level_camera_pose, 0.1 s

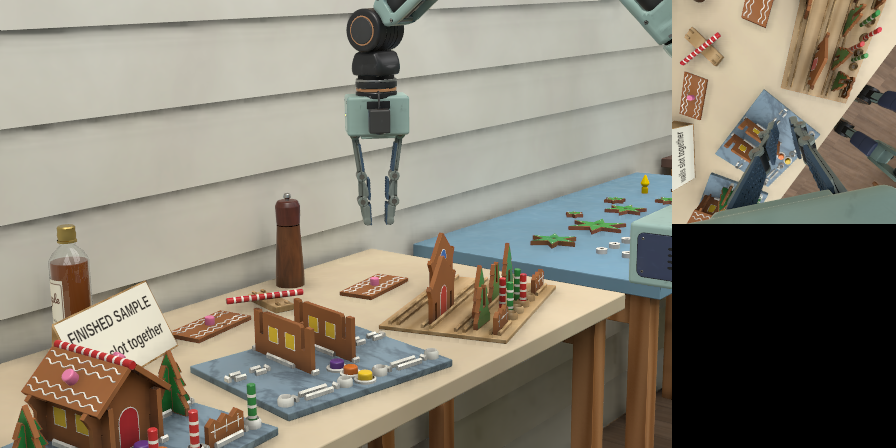R 57 336 1611, 0 100 0, 100 0 6, 21. Base. Camera 549, -1 22 98, 100 3 0
R514584653500600500600500506021 B500500500

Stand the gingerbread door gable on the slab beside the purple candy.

R524584662500600500600500491021
